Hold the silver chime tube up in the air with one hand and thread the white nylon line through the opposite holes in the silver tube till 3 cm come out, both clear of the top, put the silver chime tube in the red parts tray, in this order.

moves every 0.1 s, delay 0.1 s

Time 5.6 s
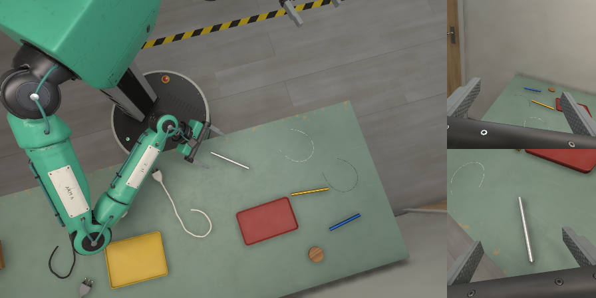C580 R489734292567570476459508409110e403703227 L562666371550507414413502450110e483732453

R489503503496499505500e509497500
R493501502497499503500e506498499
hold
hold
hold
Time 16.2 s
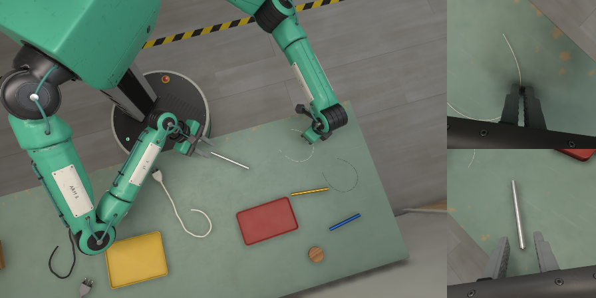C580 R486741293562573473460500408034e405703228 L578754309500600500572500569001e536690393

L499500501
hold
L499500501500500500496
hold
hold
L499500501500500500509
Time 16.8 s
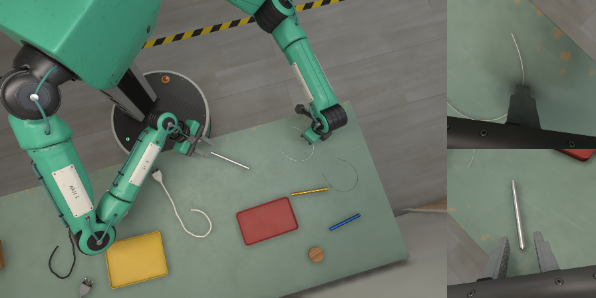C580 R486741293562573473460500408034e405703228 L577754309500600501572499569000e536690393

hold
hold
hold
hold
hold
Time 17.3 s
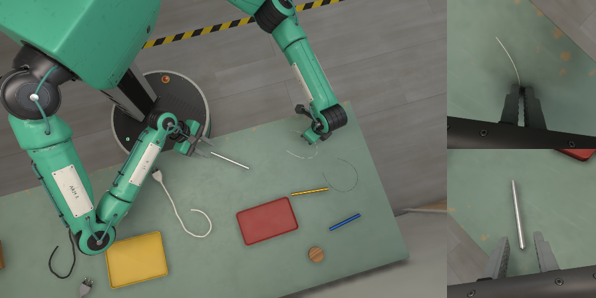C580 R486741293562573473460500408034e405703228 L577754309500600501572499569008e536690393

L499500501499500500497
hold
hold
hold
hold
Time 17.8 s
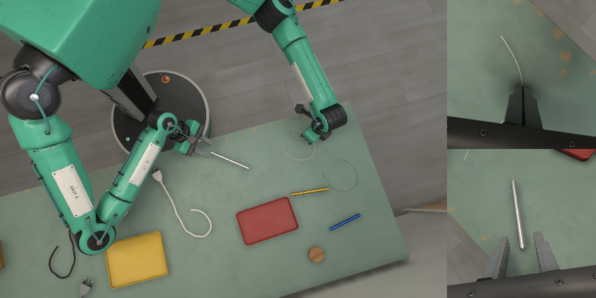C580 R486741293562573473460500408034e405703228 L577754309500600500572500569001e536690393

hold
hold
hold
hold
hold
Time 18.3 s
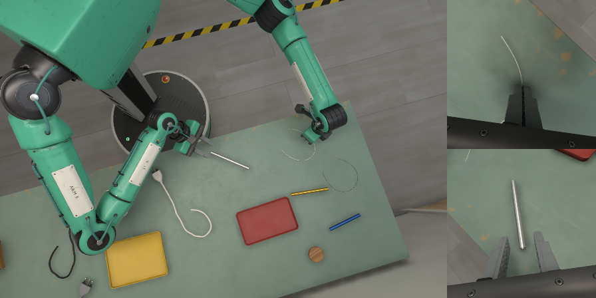C580 R486741293562573473460500408034e405703228 L577754309500600500572500569001e536690393

hold
hold
L500493501
L500485501
L499474500
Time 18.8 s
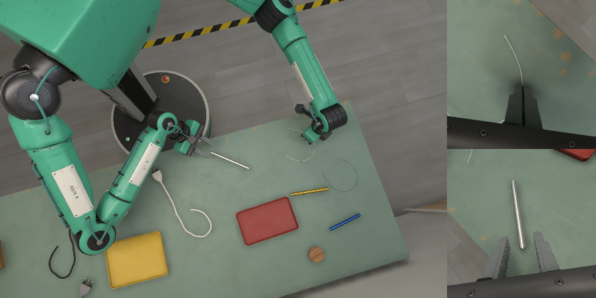C580 R486741293562573473460500408034e405703228 L577753309500600500572500569001e536690393

L499466500
L499464500499496501500
L498468500499492502500
L498474499498488503500
L498480498496485503500
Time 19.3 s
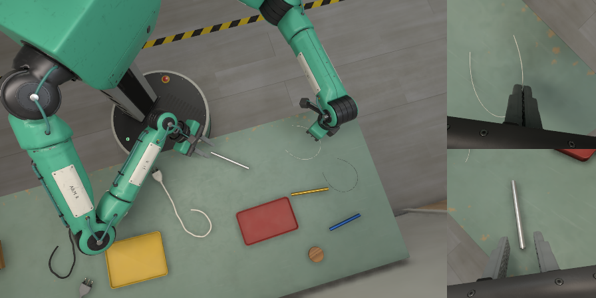C580 R486741293562573473460500408034e405703228 L577737309499600499568502574001e539684395

L498483498496484503500e499502501
L497484498497484504500
L495485497497483504500
L496485497497483504500
L496486497497484505500
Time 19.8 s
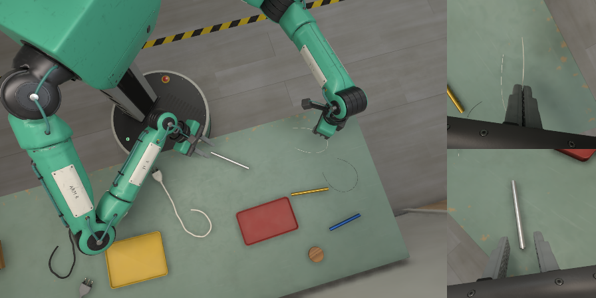C580 R486741293562573473460500408034e405703228 L576728307494599491542511590001e540683397

L495486496497484505500
L495487495497483505500
L494488495497483505500
L494489494497484506500
L494489494497484506500
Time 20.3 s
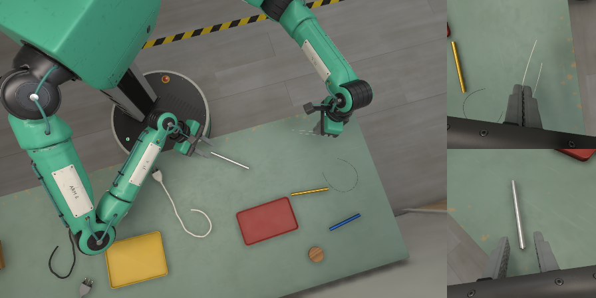C580 R486741293562573473460500408034e405703228 L573721304490598482510519598001e540684398

L493490493498484506500e496506495
L491491492498484506500
L491493492498485507500
L491493492498485507500
L490494490499484507500
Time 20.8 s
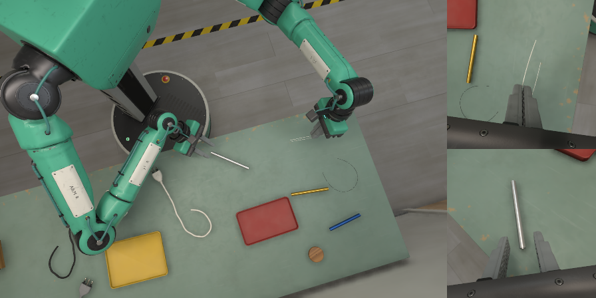C580 R486741293562573473460500408034e405703228 L570717300485595473478523595001e538687397

L489494489499484508500
L488495489499485508500
L488496488499485508500
L487497487499485508500
L486498486499485509500
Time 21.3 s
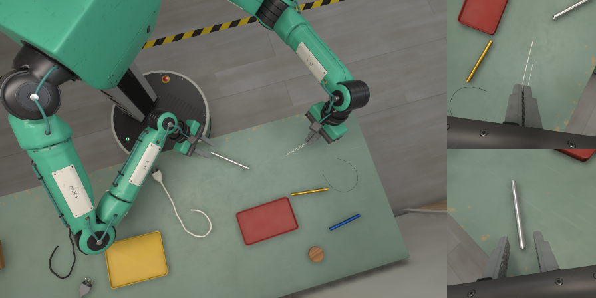C580 R486741293562573473460500408034e405703228 L564714293480592466447520583001e536690394

L485499486499485509500e491511490
L485500485499485509500e490512489
L483501483499485509500
L483502483500486509500
L484503484500488508500
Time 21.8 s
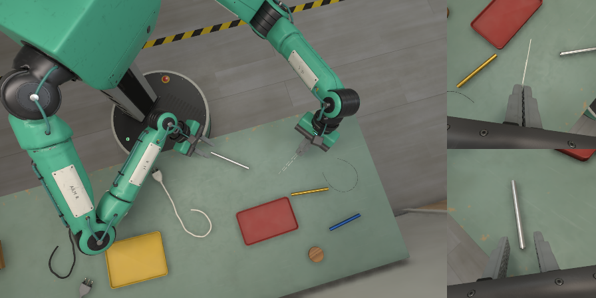C580 R486741293562573473460500408034e405703228 L557714286476588458425511566001e532695389

L487502487500490507500
L490501491500493505500
L493501494499495503500
L496500497499497502500
hold
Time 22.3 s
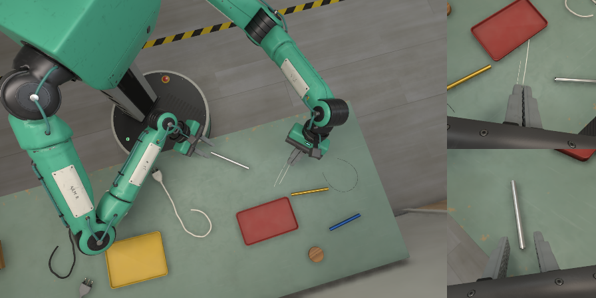C580 R486741293562573473460500408034e405703228 L550716278474584453413501549001e528698386

hold
hold
hold
hold
hold
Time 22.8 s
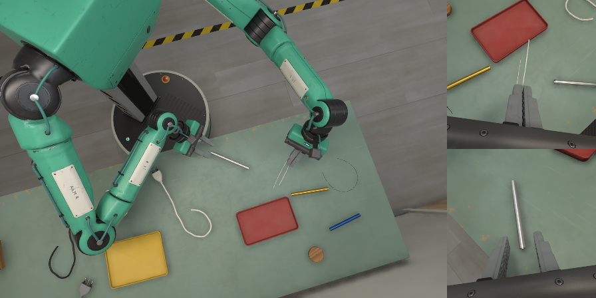C580 R486741293562573473460500408034e405703228 L549716277474584452412500548001e528699385

hold
hold
R503505501
R506511500
R507516500
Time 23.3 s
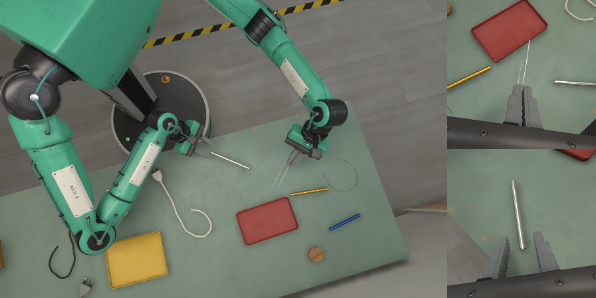C580 R486742293562573473460500408034e405703228 L549716277474584452413500548001e528699385

R506519500500501500500
R504516501
R502511501
R500505501
hold
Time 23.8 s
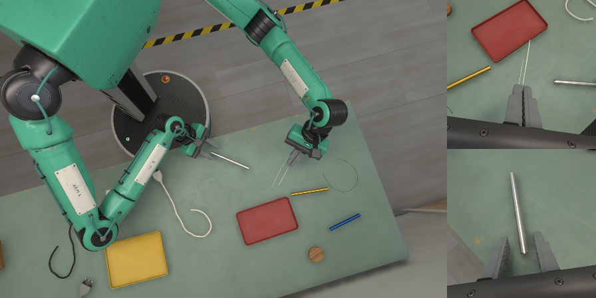C580 R489750293562573472459500409034e405706230 L549716277474584452413500548001e528699385

hold
hold
R500500501
R500502501
R500503501
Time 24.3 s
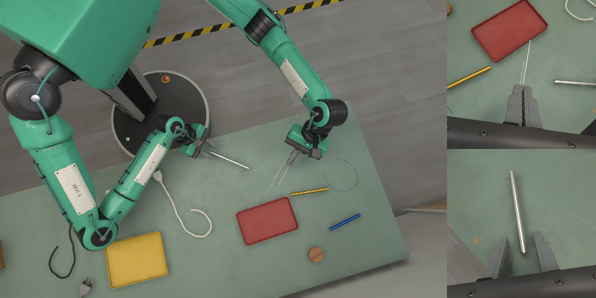C580 R489751293562573473460500409034e405706230 L549716277474584452413500548001e528699385

R499503501
R499504501
R499504501
R500504501
R500504501
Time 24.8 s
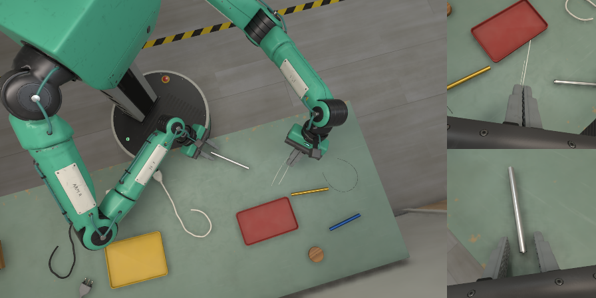C580 R489753293562573472460500409034e405707230 L549716277474584452413500548001e528699385

R500499501
hold
hold
hold
hold
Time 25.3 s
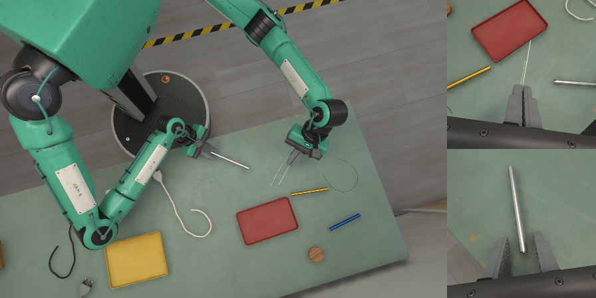C580 R489754293562573473460500409034e405707230 L549716277474584452413500548001e528699385

hold
R499499501500500500466
hold
hold
hold
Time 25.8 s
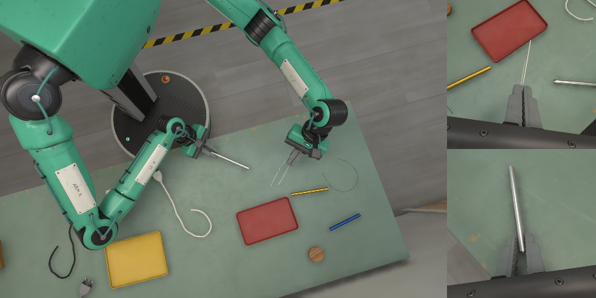C580 R489753293562573473460500409012e405707230 L549716277474584452413500548001e528699385

R500499500
hold
hold
hold
R500490500 L499499501498499501500
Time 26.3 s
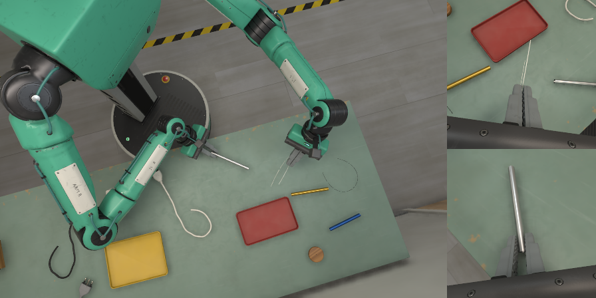C580 R489753293562573473460500409011e405706230 L549716277474584452413500548001e528699385

R501480499 L499499501496498502500
R505470494 L499500502494497503500
R510464488499500499500 L499501502493496504500
R516462481497501495500 L499500502493496504500
R521463475495502490500 L499500501494497504500
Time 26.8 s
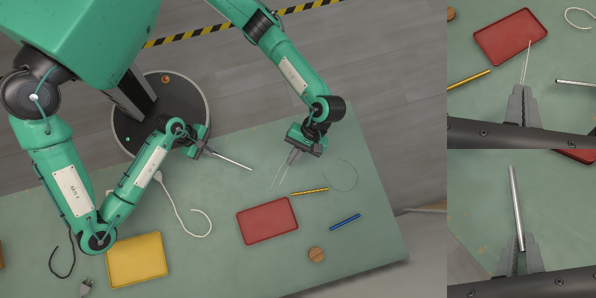C580 R492742290563573473460500408011e407702227 L549716277472578444411500545001e526703389

R525467472494502488500 L498499501495498503500
R527470469493502488500 L498500501497499502500
R529474469494502488500
R531476469494502488500 L500499501499500500500
R533479470494502488500
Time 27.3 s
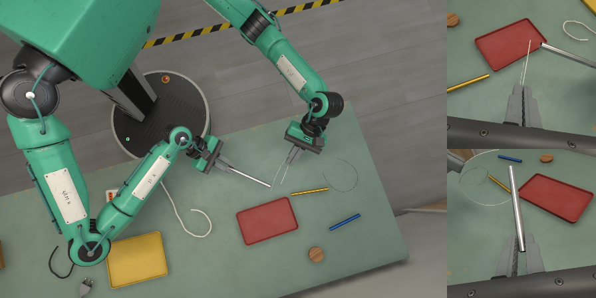C580 R504726275573558464457499410011e407694222 L549717277470573438409499542001e524706391

R535481472494502488500
R537483475493502487500
R537485480493502486500
R531488489493501487500
R523492498494501489500
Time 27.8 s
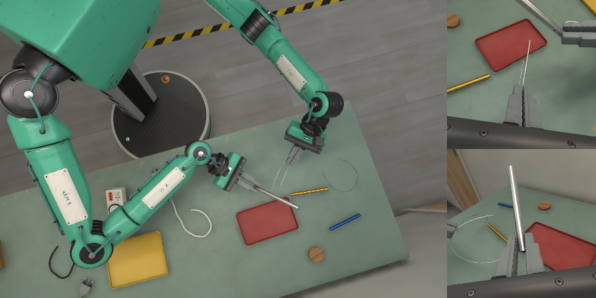C580 R526715258583532455452500412011e411692222 L549717277470572438409499542001e524706391

R515496503
R510498505
hold
hold
R499499501
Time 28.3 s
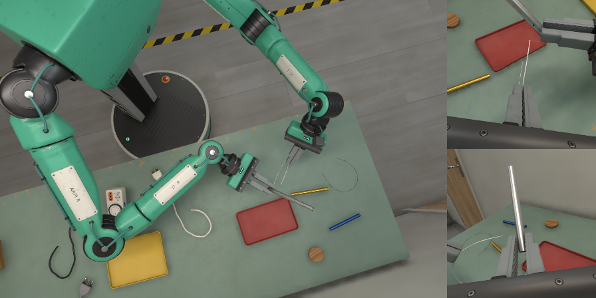C580 R535713258585521452451500413011e416695225 L549717277470572438409499542001e524706391

hold
hold
hold
R500499501500500499500
hold
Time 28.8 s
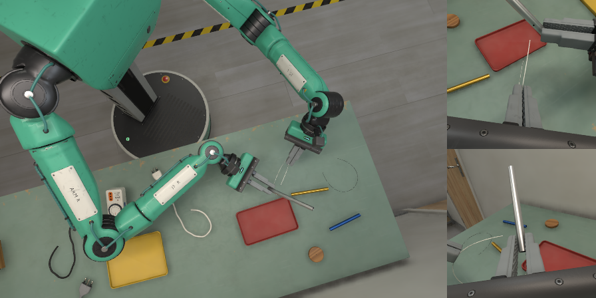C580 R535713258585522452451500413011e416695225 L549717277470572438409499542001e524706391

R499499501 L499498500
L498497498
L497497495500501500500
L497496493499502501500
L497495494499503501500
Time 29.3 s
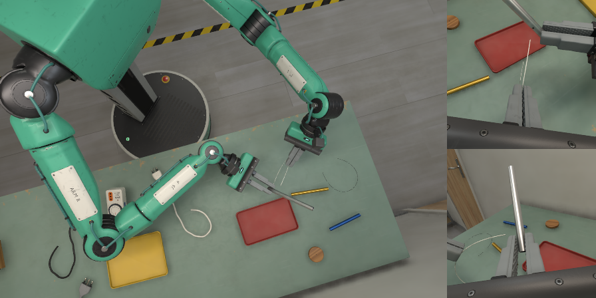C580 R535713258585521452451500413011e416695225 L548716276470572438409499542001e524706390

L497496495499503500500
L498498496499502500500
L498498498499502500500
hold
hold
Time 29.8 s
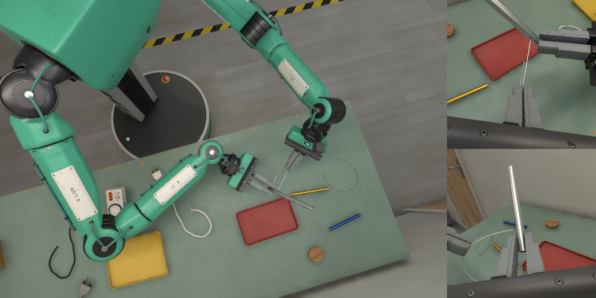C580 R535713258585521452451500413011e416695225 L547715273466571438412499547001e525704387

hold
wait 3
L500499500
L500499499
hold
hold
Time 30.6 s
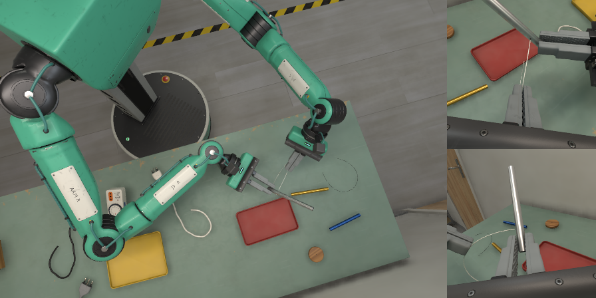C580 R535713258585521452451500413011e416695225 L548715273466571438412499547001e525704386

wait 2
L499499501
L498499500
L497499498
L497499497
L497499496
L497499496
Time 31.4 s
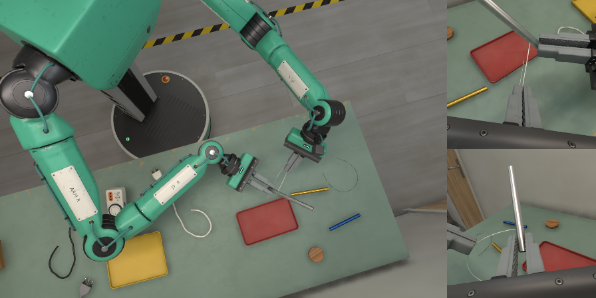C580 R535713258585521452451500413011e416695225 L547715271466571438412499547001e524703385

L497499497
L497499497
L497499497
hold
hold
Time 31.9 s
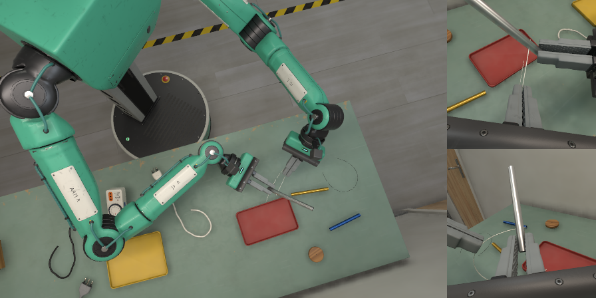C580 R535713258585521452451500413011e416695225 L545715269466571438412499547001e524703383

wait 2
L498498499501500500500
L497497497502500499500
L495497495504500497500
L494496494506500497500
L494495492507500496500
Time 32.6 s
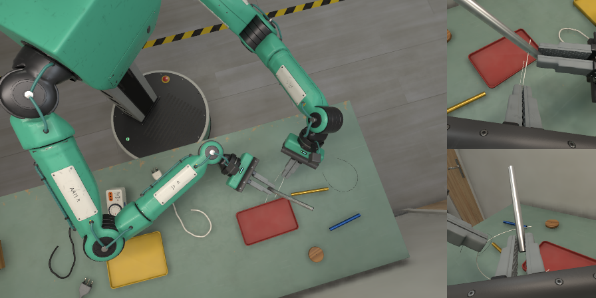C580 R535713258585521452451500413011e416695225 L544714267468574441412499547001e524701381

L494495491508501495500
L494496492508501495500e499485479
L495496492508501495500
L494497493508501496500
L495497495507501497500
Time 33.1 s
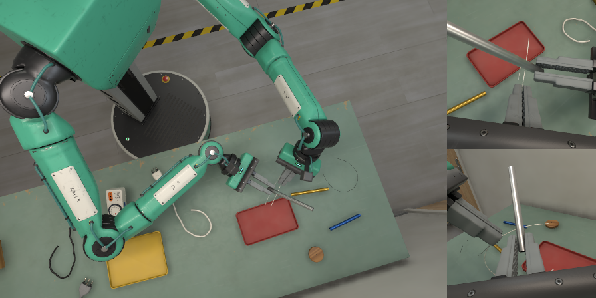C580 R535713258585521452451500413011e416695225 L542713262474584453412499548001e525694372

L497498497505501497500
L499498499503501498500
hold
hold
hold
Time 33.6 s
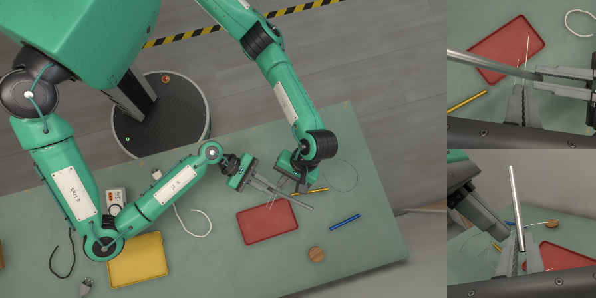C580 R535714258585521452451500413011e416695225 L541712260477589461413499549001e524689367

hold
hold
L499498501
L499498501500500500507
hold
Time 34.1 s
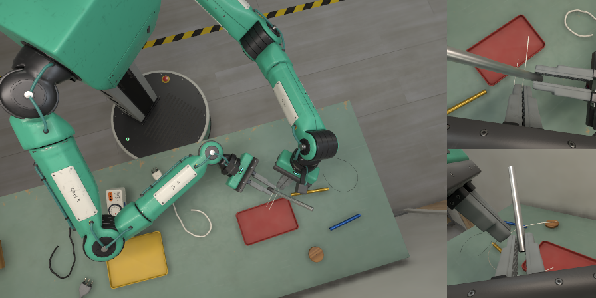C580 R535714258585521452451500413011e416695225 L540712260477589460413499549001e524689367

L499499502
R500499501504497498500 L500494504
R500499501509492495500 L502488507
R499500500512490493500 L505480513
R499499501513490493500e482494492 L509474520
